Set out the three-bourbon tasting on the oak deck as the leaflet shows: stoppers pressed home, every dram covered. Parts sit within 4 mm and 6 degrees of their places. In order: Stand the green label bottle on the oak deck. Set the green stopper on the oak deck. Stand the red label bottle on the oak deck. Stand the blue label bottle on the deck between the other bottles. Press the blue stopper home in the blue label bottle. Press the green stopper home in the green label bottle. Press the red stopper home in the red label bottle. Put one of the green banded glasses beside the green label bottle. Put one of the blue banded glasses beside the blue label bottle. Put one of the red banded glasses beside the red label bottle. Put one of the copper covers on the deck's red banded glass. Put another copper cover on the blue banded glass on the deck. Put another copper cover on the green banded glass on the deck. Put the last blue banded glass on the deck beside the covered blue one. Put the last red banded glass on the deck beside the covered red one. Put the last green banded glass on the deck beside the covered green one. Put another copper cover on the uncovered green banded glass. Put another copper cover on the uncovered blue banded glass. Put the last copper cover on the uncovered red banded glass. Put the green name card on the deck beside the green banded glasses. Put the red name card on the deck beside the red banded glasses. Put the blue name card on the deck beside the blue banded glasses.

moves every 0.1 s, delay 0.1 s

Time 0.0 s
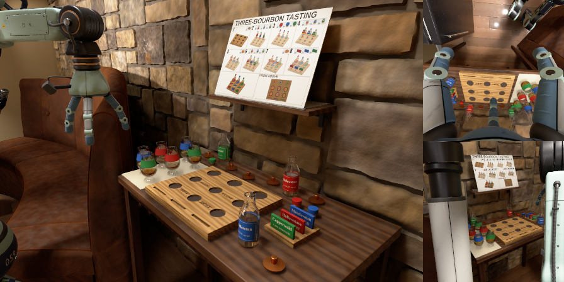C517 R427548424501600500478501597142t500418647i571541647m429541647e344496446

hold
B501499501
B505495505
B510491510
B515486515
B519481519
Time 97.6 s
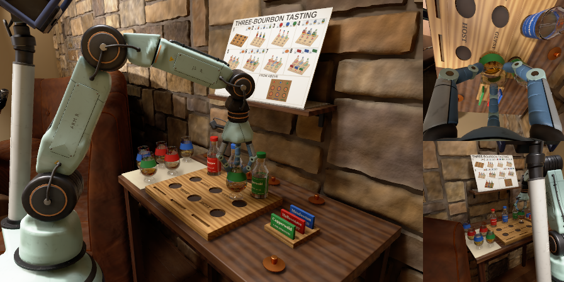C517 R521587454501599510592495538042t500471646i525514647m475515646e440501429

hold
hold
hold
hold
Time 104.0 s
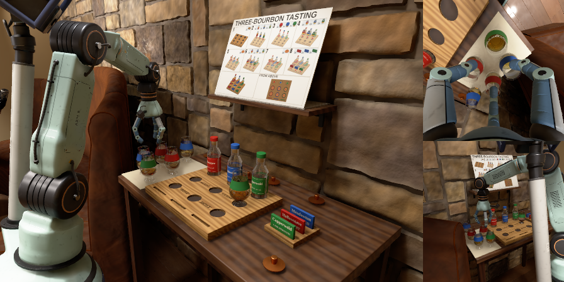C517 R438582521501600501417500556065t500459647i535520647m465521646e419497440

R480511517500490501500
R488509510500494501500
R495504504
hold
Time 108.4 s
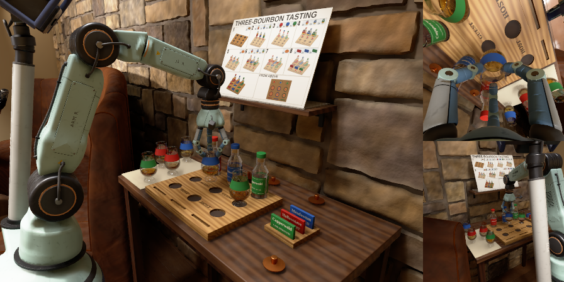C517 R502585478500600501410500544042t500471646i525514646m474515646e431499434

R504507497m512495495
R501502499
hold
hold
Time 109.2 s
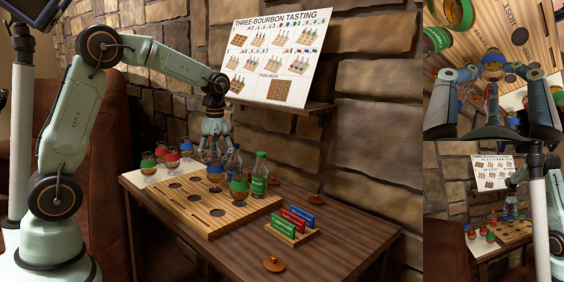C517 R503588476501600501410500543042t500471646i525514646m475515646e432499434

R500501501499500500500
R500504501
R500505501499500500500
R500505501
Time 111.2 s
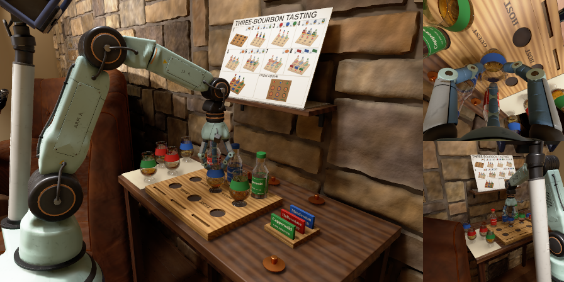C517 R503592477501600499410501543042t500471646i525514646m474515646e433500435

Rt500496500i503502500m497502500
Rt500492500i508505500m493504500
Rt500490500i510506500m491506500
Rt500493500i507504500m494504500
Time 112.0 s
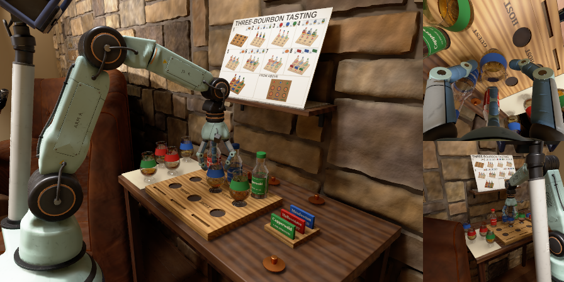C517 R503591477501600499410501543065t500459646i535520647m465520646e433500435

R497476504499500499500
R492473511498499497500
R483478521498498496500
R474486530498498496500
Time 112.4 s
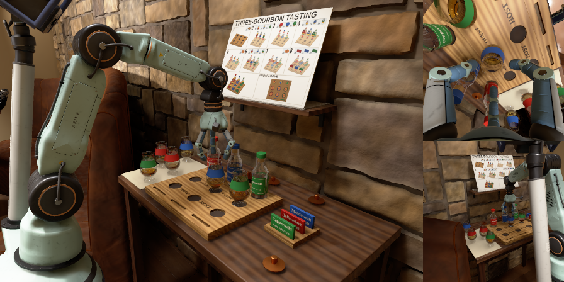C517 R501581480504600498409505542065t500459646i535520647m465520646e429498434

R469493534498498497500
R467498536499497498500
R466501536500497500500
R467503535501497502500
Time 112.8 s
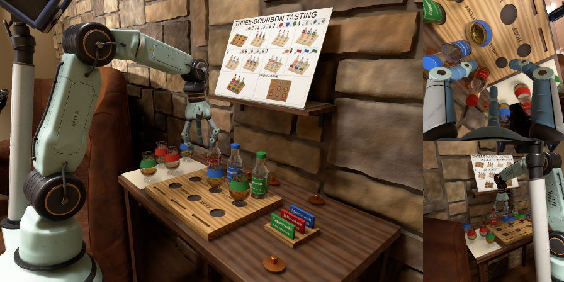C517 R487578495509600495408510538065t500459646i535520647m465520646e425497436

R467505535502497503500
R467507535502497504500
R468508535502497504500
R469509534503497504500
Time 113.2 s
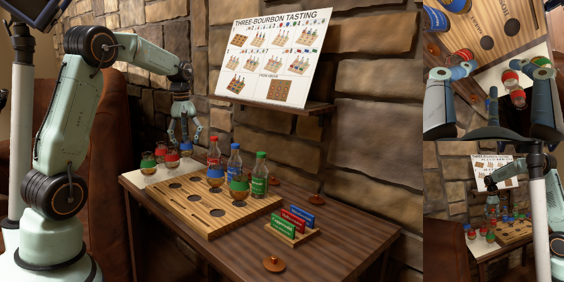C517 R473581511505600497406506534065t500459646i535520647m465520646e426499442

R470511532502498504500
R475511527502498503500
R484510519
R492507509
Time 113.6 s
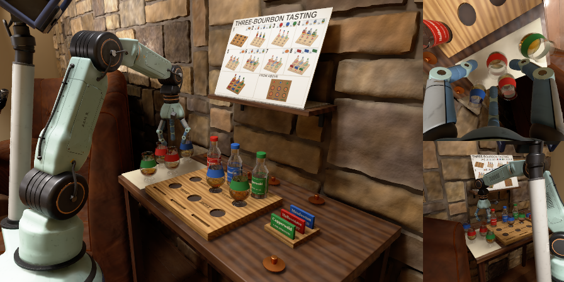C517 R461585524501600500405501531065t500459646i535520647m465520646e426502448

R497503503
hold
R500500500
hold
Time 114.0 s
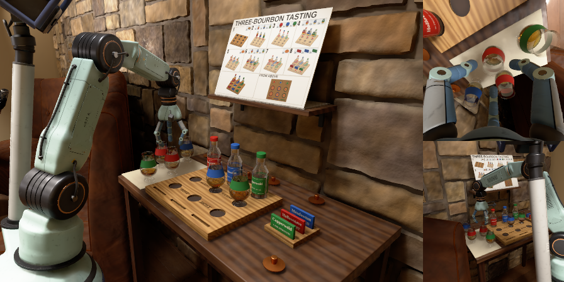C517 R459587526501600500405500531065t500459646i535520647m465520646e426502448

R500502500t500504500i496498500m504498500
R500508500
R500513499t500504500i496498500
R500517499t500504500i496498500m503498500
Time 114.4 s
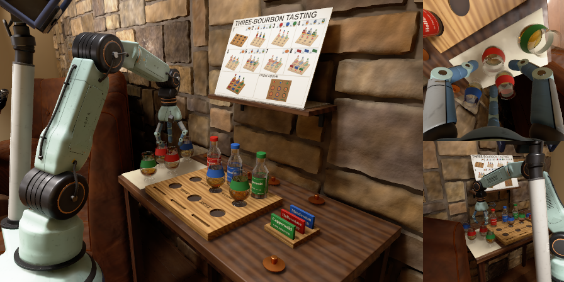C517 R459589526500600500405500531058t500462646i532518647m468519646e426502449

R500517500t500504500i496498500m503498500
R500513500t500504500i496498500m503498500
R501508500t500504500i496498500m503498500
Rt500504500i496498500m503498500
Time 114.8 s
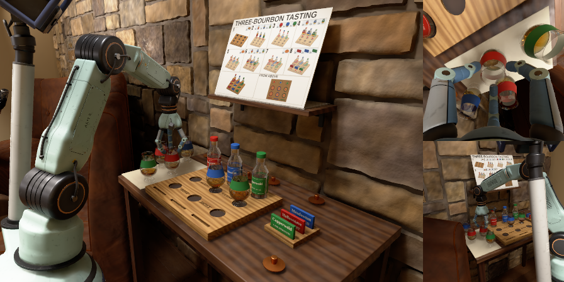C517 R459595526500600500405500531050t500467646i528516647m471517646e427503451

Rt500504500i496498500m503498500
Rt500504500i500500501m503498500
Rt500499500i499499499m499500500
Rt500503499i494496498m504498499
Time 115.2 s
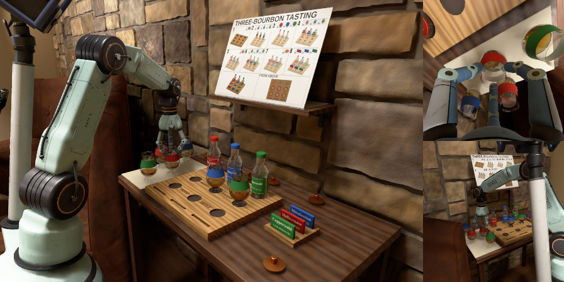C517 R459596526500600500405500531045t500470647i527516647m473515646e427503451

Rt500507498i489493496m509495497
Rt500510497i487492495m513493496
hold
R500498500m511494496
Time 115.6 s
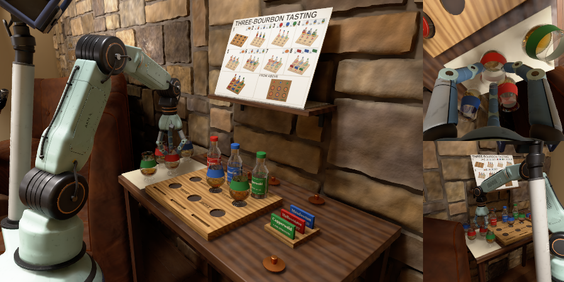C517 R459596526500600500405500531042t500471646i525514646m475515646e427503451

R500493499
R504486496
R511480489
R519477481
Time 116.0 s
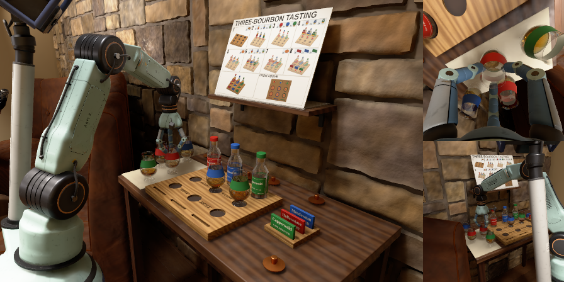C517 R461592524501600501405500531042t500471646i525514646m475515646e427502448

R525481474
R530486469
R532493468500500500500
R530499469
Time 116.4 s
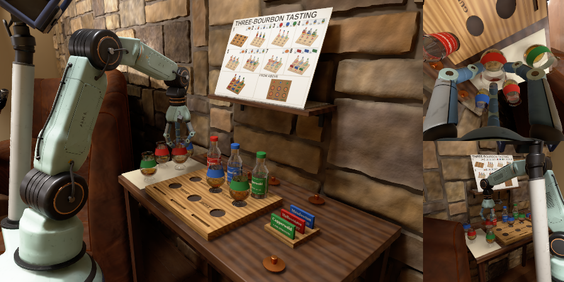C517 R472584512500600501405500531042t500471646i525514646m475515646e427499441

R528504471
R523506477
R515507485
R507507492
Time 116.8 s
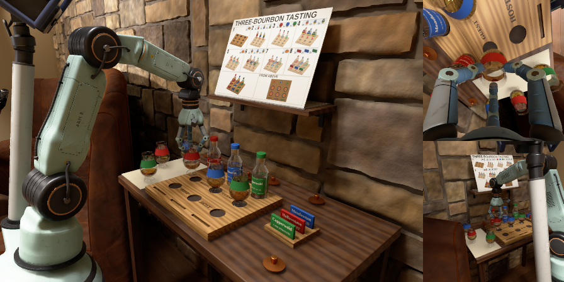C517 R484586501500600501405500531042t500471646i525514646m475515646e428499438

hold
hold
hold
hold
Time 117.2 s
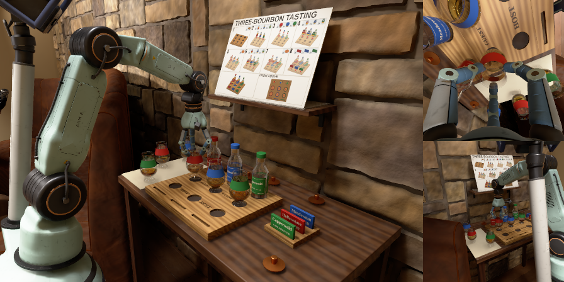C517 R484588500500600501405500531042t500471646i525514646m475515646e429499438

R501501502500500499500
R501502502
R500504501
R500505500
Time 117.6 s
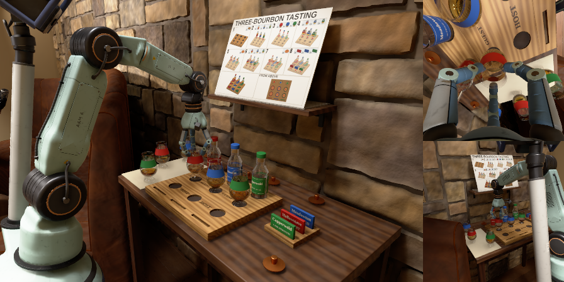C517 R485589500501600501405501531042t500471646i525514646m475515646e429499439

R500505500
R500505500
R500505500
R500504500
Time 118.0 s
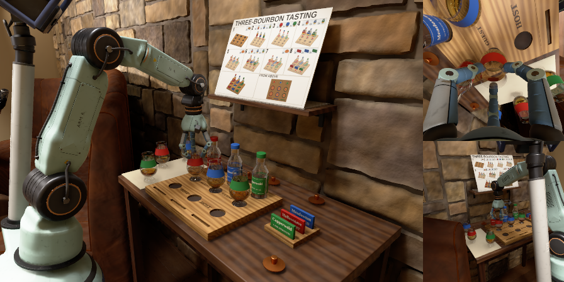C517 R485591500501600501405501531042t500471646i525514646m475515646e429500439

R500502500
hold
Ri488494496m510493496
hold
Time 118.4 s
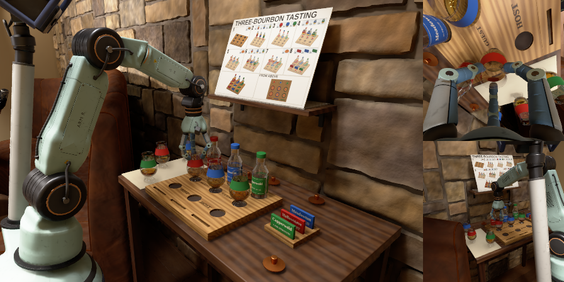C517 R485592500501600501405501531042t500471646i525514646m475515646e429500439

R500501500t500506498i492496497m507496497
Rt500501500i498499500m502499500
Rt500498500i501501500m499501500
Rt500496500i503502500m497502500
